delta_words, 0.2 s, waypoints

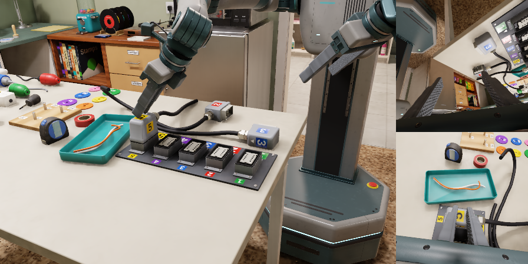R -158 327 814, -54 80 27, 45 1 89, 20. L 284 243 803, -37 72 59, -85 -1 -52, 90. Camera 436, -2 44 90, 100 4 0

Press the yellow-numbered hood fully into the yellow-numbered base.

R right 2 up 18 near 1 ccw 2 tipright 3 open 1 L left 26 down 19 near 1 tipnear 4 cw 11 tipright 1
